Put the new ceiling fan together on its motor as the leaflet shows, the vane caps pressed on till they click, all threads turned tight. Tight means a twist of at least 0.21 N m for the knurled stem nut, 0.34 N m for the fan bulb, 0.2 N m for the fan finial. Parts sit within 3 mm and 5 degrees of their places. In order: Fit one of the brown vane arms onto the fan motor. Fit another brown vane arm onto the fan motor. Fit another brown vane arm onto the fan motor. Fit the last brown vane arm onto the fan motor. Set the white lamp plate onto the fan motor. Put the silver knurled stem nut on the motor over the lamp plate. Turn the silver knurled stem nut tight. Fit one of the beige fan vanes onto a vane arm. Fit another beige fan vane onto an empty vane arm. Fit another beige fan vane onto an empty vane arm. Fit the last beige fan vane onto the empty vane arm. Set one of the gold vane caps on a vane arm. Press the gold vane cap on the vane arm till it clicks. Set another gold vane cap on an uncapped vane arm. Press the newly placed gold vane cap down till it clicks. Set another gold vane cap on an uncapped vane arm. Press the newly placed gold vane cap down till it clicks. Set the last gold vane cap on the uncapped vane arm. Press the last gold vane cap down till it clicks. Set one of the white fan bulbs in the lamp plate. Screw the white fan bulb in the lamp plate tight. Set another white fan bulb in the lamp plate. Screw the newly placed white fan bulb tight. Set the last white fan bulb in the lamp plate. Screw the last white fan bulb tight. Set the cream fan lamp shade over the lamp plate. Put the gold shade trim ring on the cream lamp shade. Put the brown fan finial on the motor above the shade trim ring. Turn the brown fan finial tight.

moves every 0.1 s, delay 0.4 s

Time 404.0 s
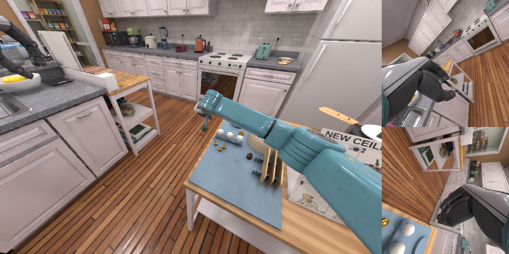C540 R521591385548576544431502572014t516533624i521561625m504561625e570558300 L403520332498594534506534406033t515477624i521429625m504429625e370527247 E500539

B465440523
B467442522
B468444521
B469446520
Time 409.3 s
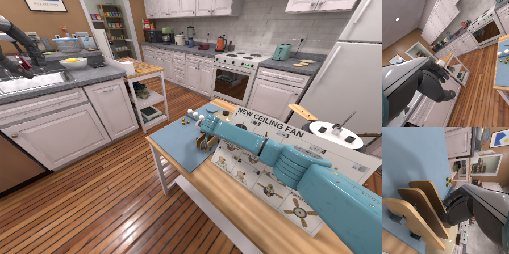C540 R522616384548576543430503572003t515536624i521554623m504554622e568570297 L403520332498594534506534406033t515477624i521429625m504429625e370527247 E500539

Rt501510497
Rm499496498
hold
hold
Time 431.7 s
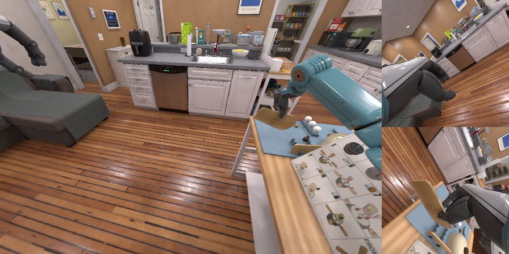C540 R595576368522596485511513599000t516537624i522552622m504551620e606550287 L403520332498594534506534406033t515477624i521429625m504429625e370527247 E500539

R445482480490501513500e484488509
R447483477489501513500e490478506
R449482475488502512500e492474504
R450482473486503512500e491473503
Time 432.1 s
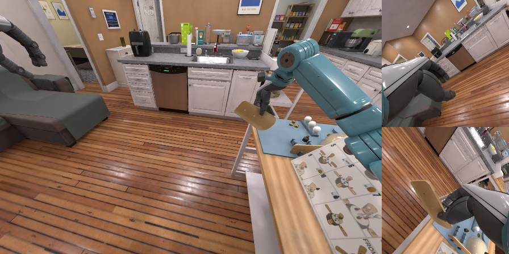C540 R566568361499597474506526596000t516537624i522552622m504551620e595548294 L403520332498594534506534406033t515477624i521429625m504429625e369527247 E500539

R451483471484504512500e489477503
R453483470483504511500e487480503
R456484469482505510500e486484504
R457484469480505509500e485487503
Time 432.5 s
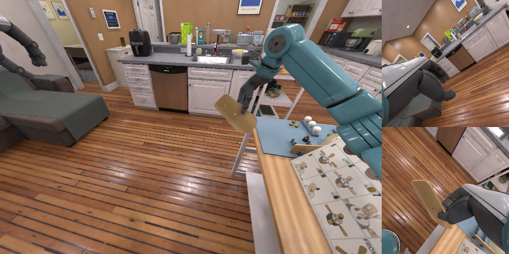C540 R545561352484591461503540592000t516537624i522552622m504551620e592540296 L403520332498594534506534406033t515477624i521429625m504429625e369527247 E500539

R459485469478506508500e483490504
R461485470476507507500
R462487470474507506500
R464489473472508505500
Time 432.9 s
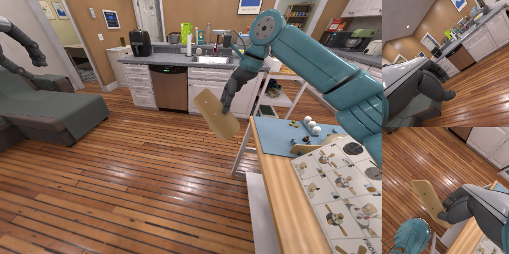C540 R522552336467572440500564577000t516537624i522552622m504551620e584530298 L403520332498594534506534406033t515477624i521429625m504429625e369527247 E500539

R466491476470508504500
R470495483469509504500
R474498489469509504500
R482501494475508503500
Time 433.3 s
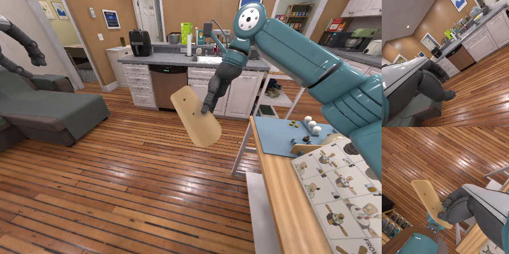C540 R505545322454543422499587549000t516537624i522552622m504551620e575531301 L403520332498594534506534406033t515477624i521429625m504429625e370527247 E500539

R488501497483505501500
R494501499492503501500
R498501500
R501500500500500500500
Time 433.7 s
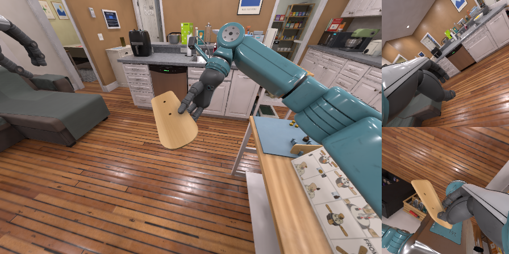C540 R493542315443504418499600506000t516537624i522552622m504551620e568539302 L403520332498594534506534406033t515477624i521429625m504429625e370527247 E500539

hold
R500500500
B500500499
B494498494
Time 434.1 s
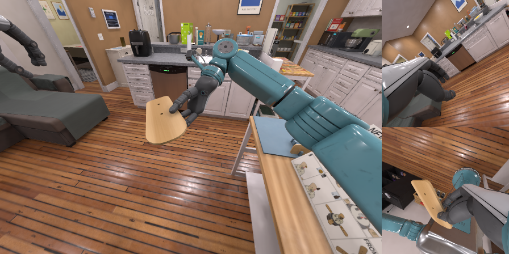C540 R490542314439495421498600496000t516537624i522552622m504551620e567540302 L403520332498594534506534406033t515477624i521429625m504429625e370527247 E500539

B484495485
B472492475
B461489465
B453487457
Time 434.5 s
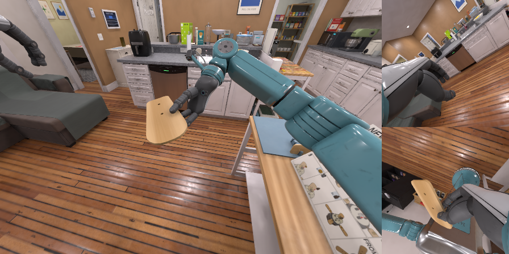C540 R490542314440495420498600495000t516537624i522552622m504551620e568540302 L403520332498594534506534406033t515477624i521429625m504429625e370527246 E500539

B446486451
B441485447
B439484445
B440484445
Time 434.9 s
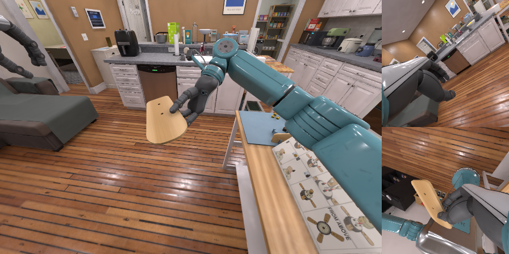C540 R490542314440495420498600496000t516537624i522552622m504551620e565540306 L403520332498594534506534406033t515477624i521429625m504429625e368527247 E500539

B442485447
B446486451
B453488457
B462490465
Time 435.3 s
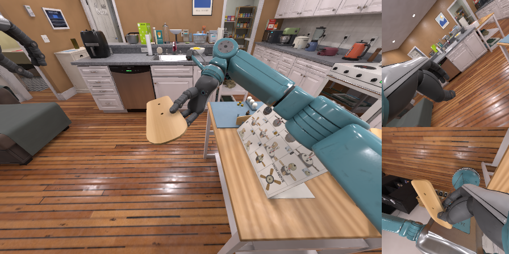C540 R490542314440495420498600496000t516537624i522552622m504551620e564540307 L403520332498594534506534406033t515477624i521429625m504429625e367527248 E500539

B472492474
B483495484
B495498493
B504498493
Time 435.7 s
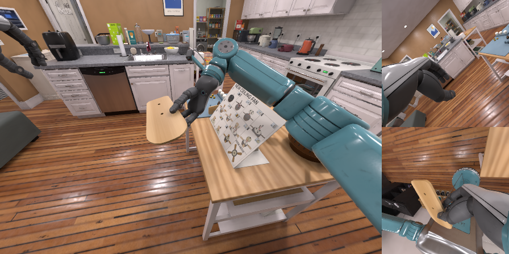C540 R490541314440495420498600496000t516537624i522552622m504551620e567540303 L403519332498594534506534406033t515477624i521429625m504429625e369527248 E500539

B511495484
B517490472
B522485460
B527482451
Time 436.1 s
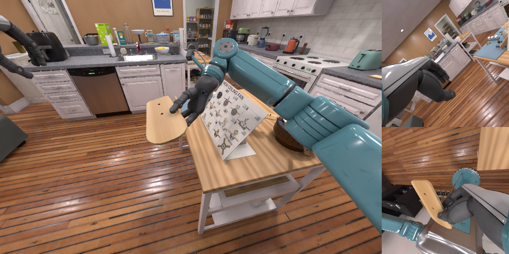C540 R490542314440496420498600496000t516537624i522552622m504551620e568540303 L403520332498594534506534406033t515477624i521429625m504429625e370527247 E500539

B532479443
B536476436
B539474430
B541472426
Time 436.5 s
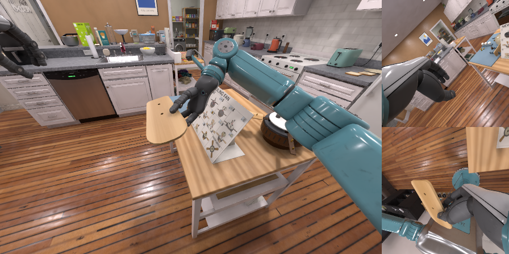C540 R490542314440495420498600496000t516537624i522552622m504551620e567540303 L403520332498594534505534406033t515477624i521429625m504429625e370527247 E500539

B542471423
B542471423
B541472425
B540473428
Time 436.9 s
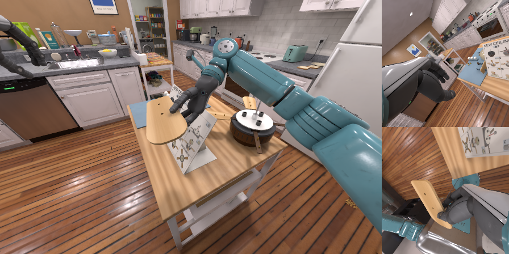C540 R490542314440495420498600496000t516537624i522552622m504551620e568540302 L403520332498594534506534406033t515477624i521429625m504429625e370527247 E500539

B538475432
B534477438
B530480446
B525484455
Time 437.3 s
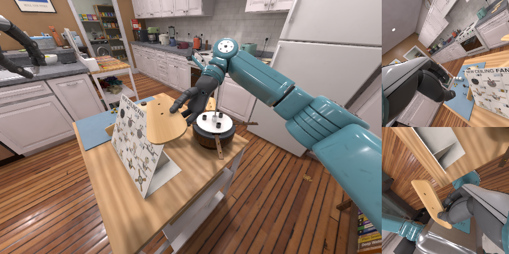C540 R490542314440495420498600496000t516537624i522552622m504551620e563540302 L403520332498594534506534406033t515477624i521429625m504429625e367527241 E500539

B520488465
B514492475
B508495486
hold
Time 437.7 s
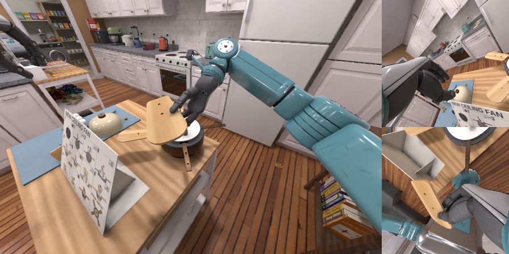C540 R490542314440495420498600496000t516537624i522552622m504551620e567540302 L403520332498594534506534406033t515477624i521429625m504429625e369527247 E500539

hold
hold
hold
hold
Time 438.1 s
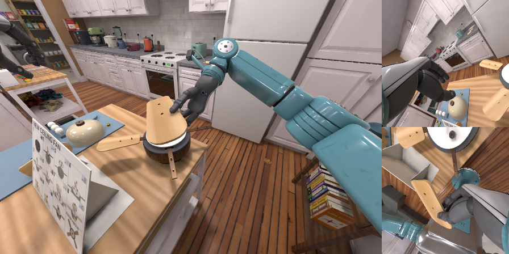C540 R490542314440495420498600496000t516537624i522552622m504551620e567540302 L403520332498594534506534406033t515477624i521429625m504429625e369527247 E500539

hold
hold
R500510500
R501522501
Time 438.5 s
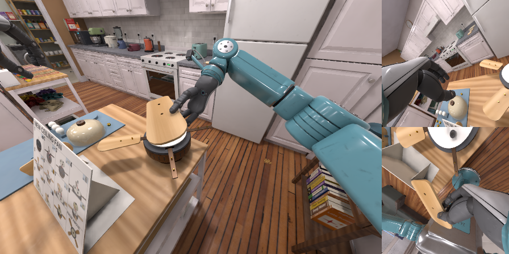C540 R490542314440495420498600496000t516537624i522552622m504551620e567540302 L403520332498594534506534406033t515477624i521429625m504429625e369527247 E500539

R502539501
R502552501500501500500
R503562501
R503565502500501500500
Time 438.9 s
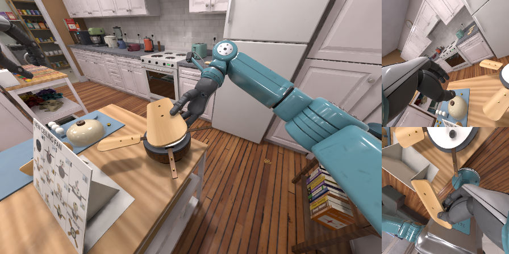C540 R491546314440495420498600496000t516537624i522552622m504551620e568543302 L403520332498594534506534406033t515477624i521429625m504429625e370527247 E500539

R502564502e503528493
R502559501501501500500e501523494
R502545500
R501529500
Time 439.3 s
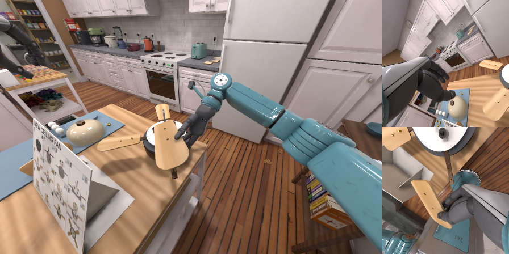C540 R491567315439495421498600495000t516537624i522552622m504551620e571553301 L403520332498594534506534406033t515477624i521429625m504429625e369527247 E500539

R500514500
hold
hold
hold
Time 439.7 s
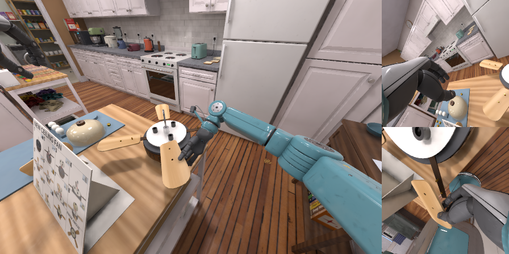C540 R492590315438495421497600496000t516537624i522552622m504551620e570565298 L403520332498594534506534406033t515477624i521429625m504429625e369527247 E500539

R500500500
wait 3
R499504500498502504500
R499509500497503508500
R499514500496503512500
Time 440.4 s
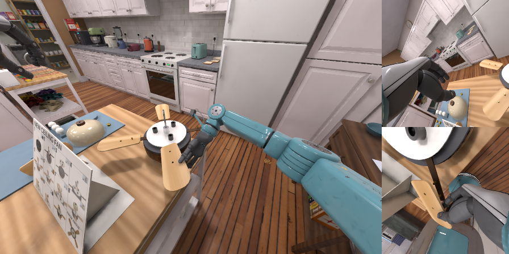C540 R492592315438496421498600496000t516537624i522552622m504551620e570565298 L403520332498594534506534406033t515477624i521429625m504429625e369527247 E500539

R499517500496503513500
R499517500497502508500
R500515500499501503500
R500509500
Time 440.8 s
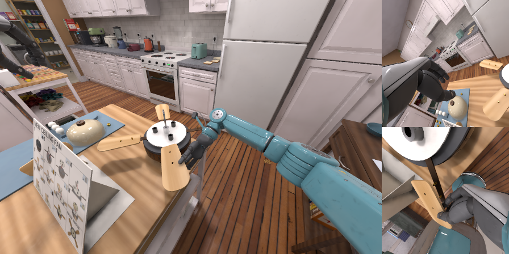C540 R492595315437486424487599493000t516537624i522552622m504551620e571570296 L403520332498594534506534406033t515477624i521429625m504429625e369527247 E500539

hold
hold
hold
R500500500
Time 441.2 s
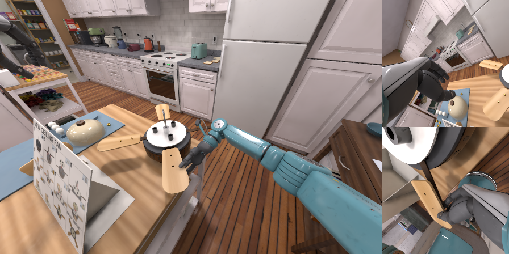C540 R492600315437479425479597490000t516537624i522552622m504551620e570574295 L403520332498594534506534406033t515477624i521429625m504429625e370527247 E500539

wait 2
R500501500
R499503500
R499505500
R499505500
R500505500
R500505500
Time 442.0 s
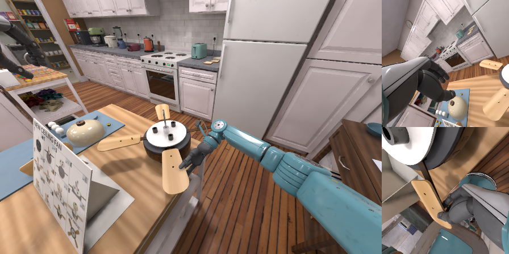C540 R492601315437479425479597491000t516537624i522552622m504551620e569575294 L403520332498594534506534406033t515477624i521429625m504429625e369527247 E500539

R500506500
R500505500
R500505500
R500505500
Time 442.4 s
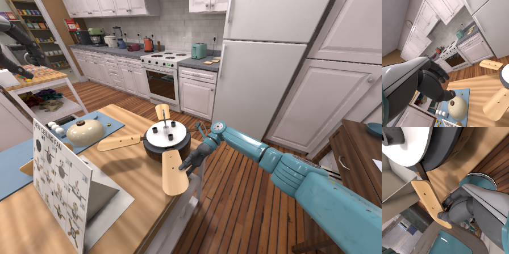C540 R491603316437479425479597490000t516537624i522552622m504551620e568576294 L403520332498594534506534406033t515477624i521429625m504429625e369527247 E500539

R500504500
R500502500
hold
hold
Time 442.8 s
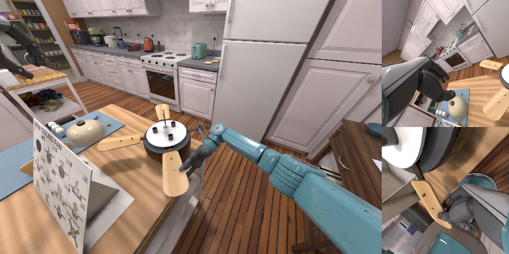C540 R491606316437479425479597490000t516537624i522552622m504551620e567576294 L403520332498594534506534406033t515477624i521429625m504429625e369527247 E500539

hold
hold
Rt500506498i500497499m500498499 L499491500500498499500t500494500i500505500m500505500
Rt500501500i500499500m500499500 L494483501499496497500m500510500
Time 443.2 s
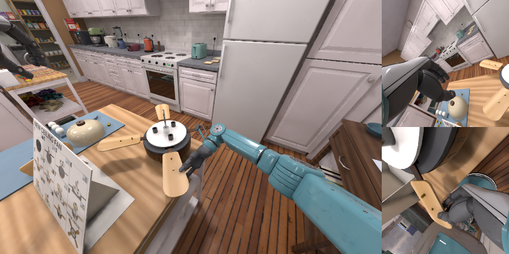C540 R491606316437479425479597490000t516537624i522552622m504551620e567577294 L403520332498594534506534406033t515477624i521429625m504429625e370527247 E500539

Rt500499500i500501500m500501500 L480482504498494495500i500505500m500506501
R501500501t500499500i500502500m500502500 L464486506498491494500t500495500i500505500m500504500
R506501507t500499500i500503500m500503500 L450491508498489493500t500496500i500505500m500502500
R513501514501500500500i500502500 L442497510498489493500t501497499i500502499
R522495518505499498500m500501500 L438500511498489493500t501490497i500506498m500505499
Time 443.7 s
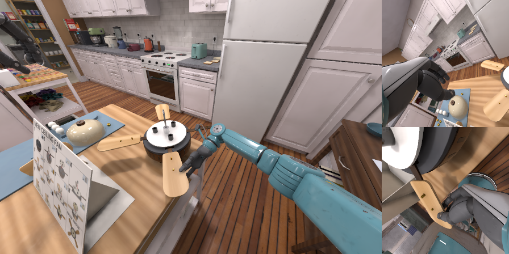C540 R491606316437479425479597490002t516535625i522553623m503551620e567577294 L401515333500594533510533406023t515473625i521434625m504435625e371525249 E500539

R530486519509498496500i500498500 L438501511498489493500t500497499i500502500m500501500
R536474514515498493500t500498500i500501501m500503502 L439504510498488493500t501491498i500506499m500502499e504494505
R539466508520497491500t499498500i500504502m500505504e550472501 L442512509498488493500t501486495i500509497m500503498
R540462504522496490500i499506502m500506504e550467498 L451526507499487493500t500502501i500499500m499500500
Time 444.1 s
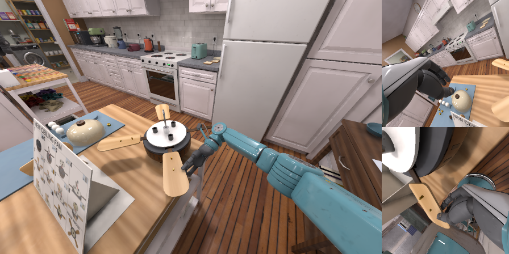C540 R495606319437481425480598492006t516534625i522555623m503554620e566574295 L380512336505595530528528408015t515468624i521438625m504438625e371525250 E500539

R539461503522496490500m501505503 L461541507499487492500t499508503i500495502m500498501
R539461504522496490500i499503501 L471553505499487492500
R539461504522496491500 L480559503500488493500
R539462503522496491500 L485561502500489493500
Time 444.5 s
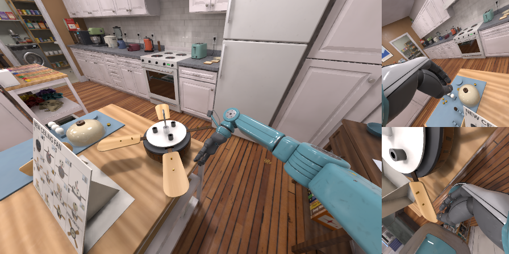C540 R509598324438502421489599511008t516533625i522556623m503556622e578566296 L357514339511595528543521412002t516459622i521444624m504441624e372523252 E500539

R539462502522496490500m500501500 L486560502499489492500t500501500
R539462503522496490500 L486560502499489492500
R539462503522496490500 L485561502499489492500
R538462502522497490500e524474480 L485561502500489493500
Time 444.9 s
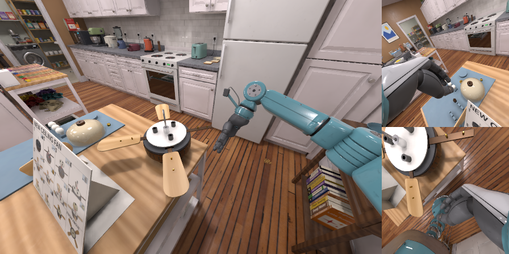C540 R526582326445536425501590543014t515532625i521561625m504561625e596552293 L344535342516594530561514422012t515466625i521439625m504439625e369531248 E500539

R538463501522497490500 L485560502500489493500
R538464501522496490500 L486557501499489493500
R538464502522496490500 L488553501499491494500
R538463502522496490500 L493542501500495496500
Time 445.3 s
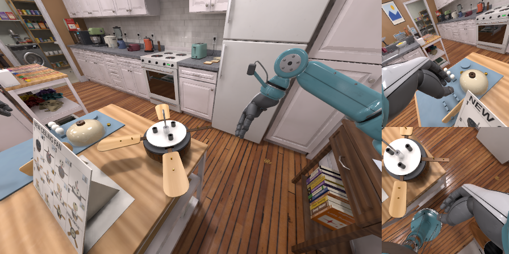C540 R543567328456567440510570571014t515532625i521561625m504562625e607541287 L338561342523592532574505433013t515467625i521439625m504439625e367538243 E500539

R538464501522496490500 L497527500
R539464500522496490500 L499513500500499500500
R539465501522497490500
R538466501522497490500
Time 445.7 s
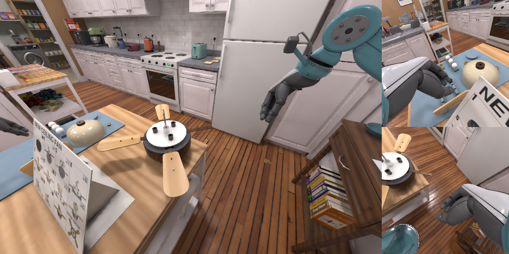C540 R562551330472590468514537592014t515532625i521561625m504562625e618532275 L332588343527590535584496445013t515467625i521439625m504439625e368543245 E500539

R538466501522497490500 L501500500
R537468500522497490500
R534471500520497491500 L500500500
R526477501515497494500
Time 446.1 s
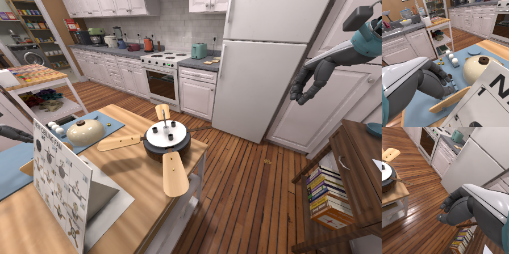C540 R577538332485599494512508599014t515532625i521561625m504562625e624530268 L332593343528589536584495446013t515467625i521439625m504439625e368544246 E500539

R516485501510498496500
R508493501
R503499500501500499500
R500500500
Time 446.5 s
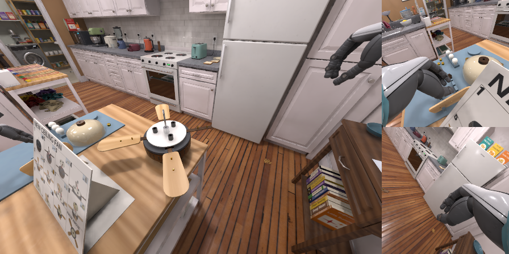C540 R595522334499596528506472596014t515532625i521561625m504562625e631531255 L332593343527589536584495446013t515467625i521439625m504439625e368544246 E500539

hold
hold
hold
L500507500
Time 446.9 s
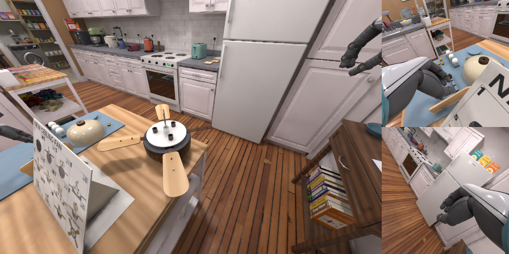C540 R598519334501594534504466594014t515532625i521561625m504562625e631531253 L332593343528589535584495446013t515467625i521439625m504439625e368544246 E500539

L500516500
L500528500
L499535500499500500500
L499536500
L499532500
